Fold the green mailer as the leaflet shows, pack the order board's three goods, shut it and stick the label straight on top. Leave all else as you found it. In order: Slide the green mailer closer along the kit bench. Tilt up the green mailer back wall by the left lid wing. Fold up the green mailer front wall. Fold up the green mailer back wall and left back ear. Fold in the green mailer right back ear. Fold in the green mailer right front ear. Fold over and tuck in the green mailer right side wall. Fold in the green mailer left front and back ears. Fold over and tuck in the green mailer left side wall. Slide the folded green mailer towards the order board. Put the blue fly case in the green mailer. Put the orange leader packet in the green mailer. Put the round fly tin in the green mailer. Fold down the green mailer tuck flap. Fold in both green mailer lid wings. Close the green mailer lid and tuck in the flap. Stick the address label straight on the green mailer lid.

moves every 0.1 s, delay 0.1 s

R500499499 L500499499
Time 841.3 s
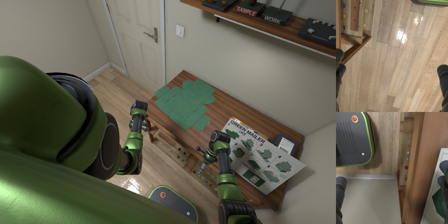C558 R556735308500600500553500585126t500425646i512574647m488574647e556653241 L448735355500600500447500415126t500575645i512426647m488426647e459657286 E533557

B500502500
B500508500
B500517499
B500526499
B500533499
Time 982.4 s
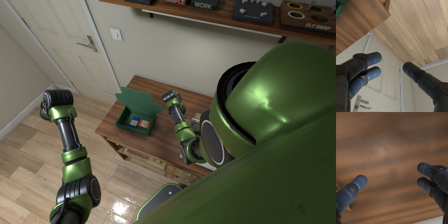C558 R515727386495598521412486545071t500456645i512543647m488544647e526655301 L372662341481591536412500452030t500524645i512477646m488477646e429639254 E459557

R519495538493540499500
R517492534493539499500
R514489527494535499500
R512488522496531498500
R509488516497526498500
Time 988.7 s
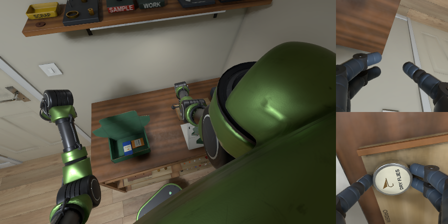C558 R527738395509599506477497597052t500465646i512534647m488534647e526637335 L372662341481592536412500452030t500524645i512477646m488477646e429639253 E459557

Rt500515496i500488498m500488497
hold
Rt500515497i500487498m500487498
hold
Ri500488498
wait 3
R500486499
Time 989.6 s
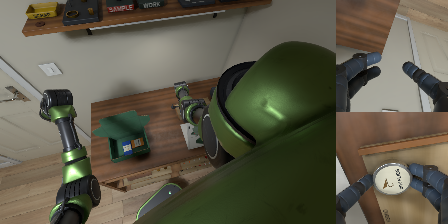C558 R527738395509599506477497597048t500467645i512532646m488532647e526637335 L372662341481591536412500452030t500524645i512477646m488477646e429639253 E459557

R500474500
R500465504
R499465511
R499468526
R498473537500498500500
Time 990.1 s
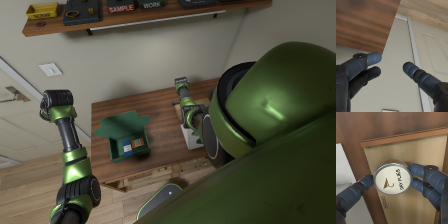C558 R527728397509599506477496597048t500467645i512532646m488533647e527640330 L372662341481591536412500452030t500524645i512477646m488477646e429639254 E459557

R494484528500490500500
R488495510500480501500
R483503490500471501500
R479505479501465501500
R477505473501462500500
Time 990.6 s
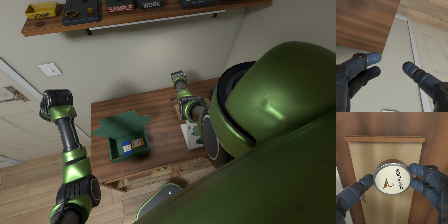C558 R523725403507600507457496590048t500467645i512532646m488533647e524634337 L372662341481592535412500452030t500524645i512477646m488477646e429639253 E459557

R475504469501460500500
R474501466501459499500
R473499462501459499500
R472495459501459499500
R470492456501459500500
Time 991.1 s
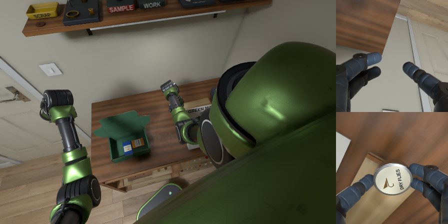C558 R513726392502599511415496553048t500467645i512532646m488533647e521648316 L372662341481592536412500452030t500524645i512477646m488477646e429639253 E459557

R469489453501459500500
R468488451501459500500
R467487450500459499500
R465486451500459499500
R462484451500459500500
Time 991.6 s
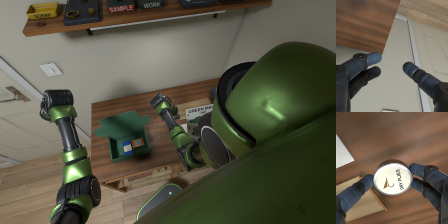C558 R500722373496599511400496498048t500467645i512532646m488533647e524656293 L372662341481591536412500452030t500524645i512477646m488477646e429639254 E459557

R460483451500459500500
R456483451500459501500
R452484451500459501500
R448485453500459501500
R445486454500459500500
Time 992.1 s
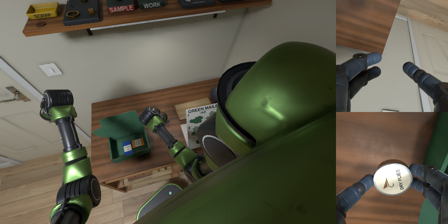C558 R482715354491599507417496444048t500467645i512532646m488533647e531658277 L372662341481591536412500452030t500524645i512477646m488477646e429639254 E459557

R441489455500459500500
R438492457500459500500
R435497459500459500500
R432500462500459501500
R429503466500459501500
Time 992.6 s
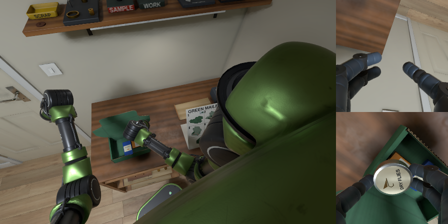C558 R458712336490599502461498408048t500467645i512532646m488533647e533658276 L372662341481591536412500452030t500524645i512477646m488477646e429639254 E459557

R427506471500460501500
R425509479499460500500
R426511486499462500500
R434510494499467501500
R447509499499474501500
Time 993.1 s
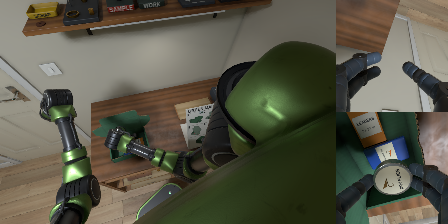C558 R430715326491600496515497401048t500467645i512532646m488533647e520657280 L372662341481591536412500452030t500524645i512477646m488477646e429639254 E459557

R466505501499483501500
R482502501
hold
hold
R500500500500500501500
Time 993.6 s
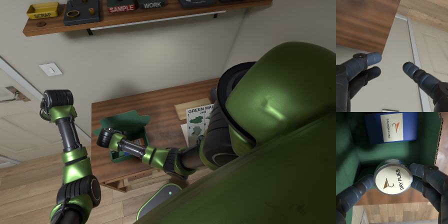C558 R418717326492599493534496406048t500467645i512532646m488533647e510655284 L372662341481591536412500452030t500524645i512477646m488477646e430639254 E459557

hold
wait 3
R501499500
R502500501
hold
hold
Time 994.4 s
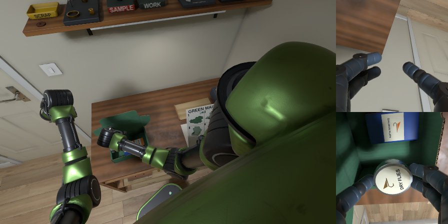C558 R418717326491599493534497406048t500467645i512532646m488533647e510655284 L372662341481591536412500452030t500524645i512477646m488477646e430639254 E459557

hold
R501519500
R501537500
R502548500
R501546500
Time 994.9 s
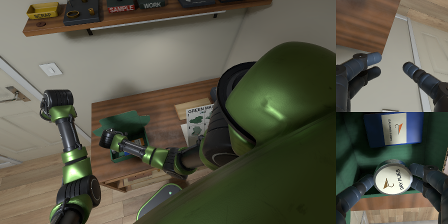C558 R418725327492599493534496406048t500467645i512532646m488533647e510655284 L372662341481591536412500452030t500524645i512477646m488477646e429639254 E459557

R501537499
R501529499
R501521499
R501514499t500511498i500491498m500490498
Rt500504499i500497499m500497499
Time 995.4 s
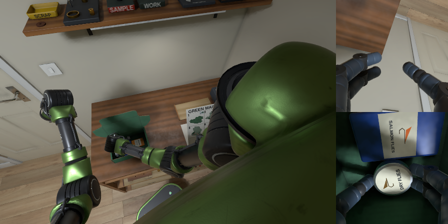C558 R419738327492599493534496406048t500467645i512532646m488533647e507654285 L372662341481591536412500452030t500524645i512477646m488477646e430639254 E459557

R501503499t500499500i500501500m500501500
Rt500498500i500502500m500502500
Rt500497500i500503500m500503500
Rt500496500i500503500m500503500
hold
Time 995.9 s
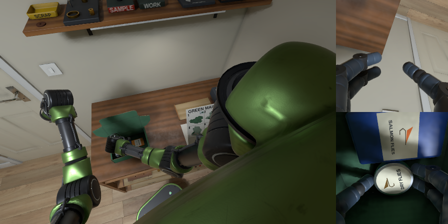C558 R419739327491599493534497406053t500466645i512535646m488536647e506654286 L372662341481591536412500452030t500524645i512477646m488477646e429639254 E459557

Rt500496500m500501500
Rt500493500i500503500m500503500
Rt500491501i500504500m500503500
Rt500492501m500503500
Rt500493501
hold
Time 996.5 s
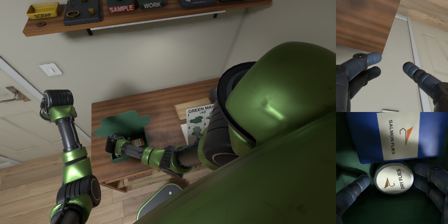C558 R419739327491599493534497406063t500459645i512539646m488540647e506654286 L372662341481591536412500452030t500524645i512477646m488477646e429639254 E459557

hold
hold
R501485500 L505509494500502493500t500505500i500495500m500495500
R501467500t500498500 L511521488500504486500t500510500i500490500m500490500
R500447500t500501500 L518535480501506477500
R501438498500501500500t500503500i500496500m500496500 L524544475502509471500
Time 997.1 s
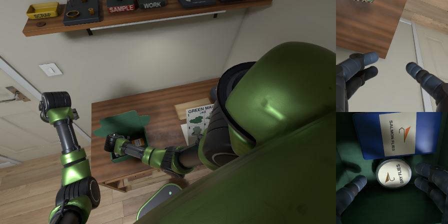C558 R419734327491599493534497406068t500455646i512540646m488540647e507654285 L374666339490593536411508454042t500531645i512471646m488471646e429640252 E459557

R504447497499505503500t500505500i500495500m500495500 L528550470503510467500
R506463496498511505500t500505500 L531555468503511465500
R510476496497516508500t500505500 L532557467505511464500
R511481497496520510500t500505500 L534557468506511465500
R513480498495524513500i500496500m500496500 L536556470507509466500
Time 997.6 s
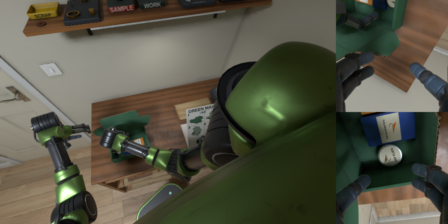C558 R420717326484598493523497403058t500461646i512536646m488536647e513656283 L387687328537585538419550468049t500534645i512467646m488467646e427646242 E459557

R514478499494528515500i500499500m500499500 L539552472507507468500
R515476501493531516500 L538544478506504473500
R515474504492533517500i500501500 L534534484504502480500
R514473506492534518500 L523521491502501488500
R514472508491535518500 L512511495501500494500
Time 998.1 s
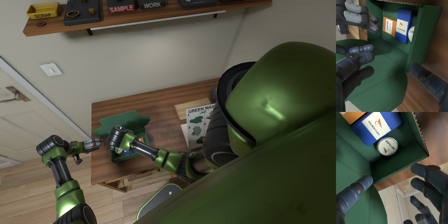C558 R425707327461592495484488402054t500464646i512534647m488534647e523658280 L402706319568561540442579479050t500534645i512467646m488467646e427650233 E459557

R513472509491535518500
R511471510491535518500 L502501499
R511471510491534519500
R510471510491534519500
R510471511490534519500
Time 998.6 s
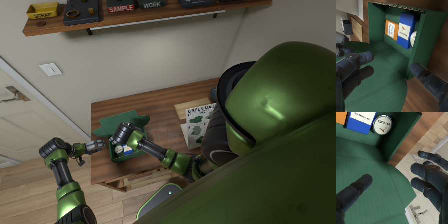C558 R429696331439579509446467423054t500464646i512534647m488534647e531658277 L404707319570558541445581480050t500534645i512467646m488467646e427650232 E459557

R509471511490535519500
R509471512490535519500
R509471512490534519500
R509471513490534519500
R509471513490534519500
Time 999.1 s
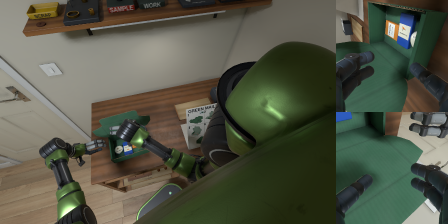C558 R432684337429564531430441460054t500464646i512534647m488534647e534658275 L404707319570558541445581480050t500534645i512467646m488467646e427650232 E459557

R508470513490534519500
R508470513490534519500
R507470513490534519500
R507471514490534519500
R507472514490532518500
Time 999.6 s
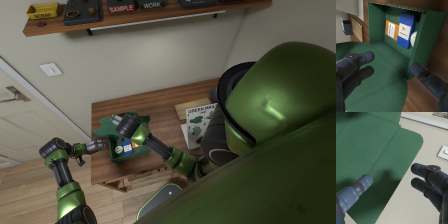C558 R435672343435552555439421503054t500464646i512534647m488534647e534658276 L404707319570558541445581480050t500534645i512467646m488467646e427650232 E459557

R506474513490530517500
R506477512492527515500
R505479511493524514500
R504482510494521512500
R504485508495517510500
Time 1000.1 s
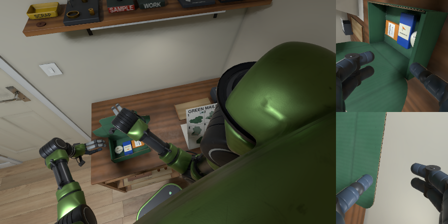C558 R437662349449547572465412533054t500464646i512534647m488534647e529658278 L404707319570558541445581480050t500534645i512467646m488467646e427650232 E459557

R503490506497512507500
hold
hold
hold
R500499499
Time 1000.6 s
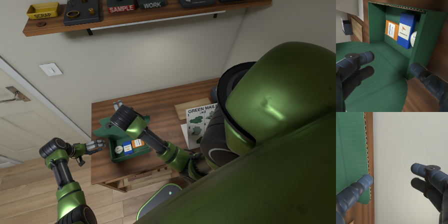C558 R438659351456546577477411540054t500464646i512534647m488534647e526658279 L404707319570558541445581480050t500534645i512467646m488467646e427650232 E459557

hold
R500501499 L501501499
R501508499e499509501 L501508499e499508501
R501517499e499518501 L501517499e499517501
R501527499e500525500 L501526499e499525501
R501532499e501528500 L500531500e498527502
R501532499e501528500 L500532500e498527502
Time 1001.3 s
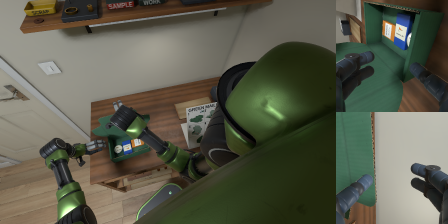C558 R438659351456546577477411540054t500464646i512534647m488534647e526658279 L404708319570558541445581480050t500534645i512467646m488467646e427650232 E459557

R501529499e500528500 L500529500e499527501
R501522499e496527502 L501522499e500528500
hold
hold
hold
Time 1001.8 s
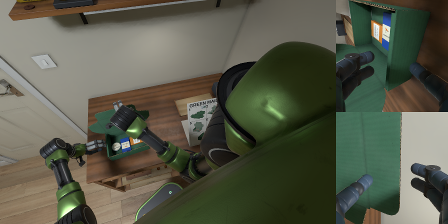C558 R438659351456546577477411540054t500464646i512534647m488534647e527658279 L404708319570558541445581480050t500534645i512467646m488467646e427650232 E459557

hold
L501502499
L499512500500501500500
R500501500 L497523501
R498509503 L496526500
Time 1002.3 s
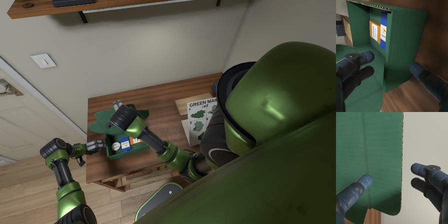C558 R438659351456546577477411540054t500464646i512534647m488534647e526658279 L403709319571558540445581480050t500534645i512467646m488467646e427650232 E459557

R497518507 L497523500
R497520506504500503500 L498514499
R498517502509500505500
R500513497518500510500 Li500505500
R501510494527501515500 L502503499i500508500m500505500
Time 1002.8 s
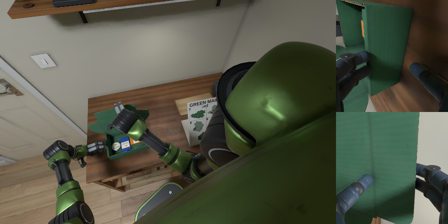C558 R437665353455540579480409535054t500464646i512535647m488535647e529658278 L402716319571557540445581481055t500534645i512461647m488463647e425648235 E459557

R503510490533500519500 Li500509500m500506500
R503509488536500520500 Li500511500m500507500
R503511486535499520500 Li500512500m500508500
R502514485533498518500 Li500513499
R502520482527497515500i500496499 Li500513499m500508499
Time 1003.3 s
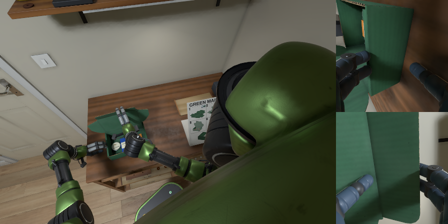C558 R437668350453492588504400493055t500465645i512538647m488536647e545657272 L401716320571557541445582481054t500534645i512462647m488464647e424648236 E459557

R503527480520497511500i500495499 Li500514499m500509499
R504534481512498507500t500497500 Li500515499
R504539485t500501500i500497500m500498500 Li500516498m500509498
R503539492t500505499i500496499m500496499 Li500516498m500510499
R501536498t500510498i500493499m500492499 Li500517497m500510498
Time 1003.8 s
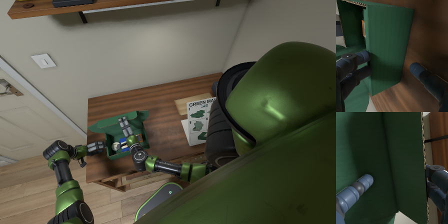C558 R438678343453467582517406471057t500465645i512540647m488539647e548657273 L401715320571557541446582481053t500534645i512463647m488465647e424648236 E459557

R499529502501500500500t500512498i500489499m500489499 Li500518497m500510498
R499522504t500495501i500495500m500495500 Li500518497m500510498
R499513504m500496500 Li500519497m500510498
Ri500498501m500496500 L502504499i500519497m500510498
Rm500494499 L502497499i500520497
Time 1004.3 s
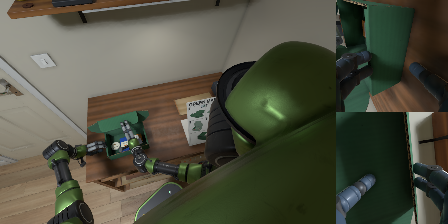C558 R438688344453466581517406470055t500466645i512537647m488539647e545657273 L401715320572557541446582481052t500534645i512464647m488466647e423648236 E459557

R500500500i500496500m500493499 L503490499m500511499
R502493496t500499500i500495500m500492499 L503482500i500520497m500509499
R504484489i500495499m500491499 L501478500501501502500t500497500i500509498m500502500
R508477479m500491499 L497475503506506506500t500493501i500499501m500499501
R512474469 L491474507512512512500t500494499i500499500m500503500
